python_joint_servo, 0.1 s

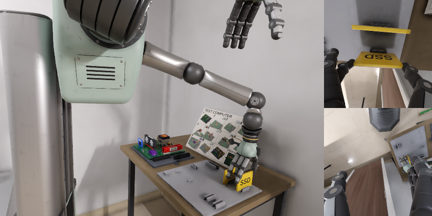R joints 157 32 -115 120 -75 54 83, 385 -145 574, 0 0 -100, 0 100 0, 126, tips 0 -75 145, 23 74 147, 0 74 147, -23 74 147. L joints 74 11 -99 52 -70 -5 -29, 616 110 80, 1 0 -100, 94 34 1, 95, tips 0 58 145, 23 -84 143, 0 -54 147, -23 -88 140. Torso joints 905. Base. Camera 91 -561 482, 21 96 -18, 98 -20 5
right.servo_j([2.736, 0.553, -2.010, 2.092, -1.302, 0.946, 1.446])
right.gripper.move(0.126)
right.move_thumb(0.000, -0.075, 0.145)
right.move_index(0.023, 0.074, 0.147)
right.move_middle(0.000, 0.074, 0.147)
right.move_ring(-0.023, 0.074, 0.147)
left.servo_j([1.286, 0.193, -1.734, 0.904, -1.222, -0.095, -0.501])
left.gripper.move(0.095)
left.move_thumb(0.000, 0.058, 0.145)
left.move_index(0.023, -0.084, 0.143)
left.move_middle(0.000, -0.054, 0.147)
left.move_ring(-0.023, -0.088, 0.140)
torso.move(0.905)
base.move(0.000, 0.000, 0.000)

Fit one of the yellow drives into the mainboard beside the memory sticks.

right.servo_j([2.736, 0.554, -2.010, 2.093, -1.301, 0.946, 1.447])
left.servo_j([1.323, 0.226, -1.722, 0.979, -1.260, -0.093, -0.462])
left.gripper.move(0.080)
left.move_thumb(0.000, 0.046, 0.146)
left.move_index(0.023, -0.081, 0.144)
left.move_middle(0.000, -0.036, 0.147)
left.move_ring(-0.023, -0.086, 0.142)
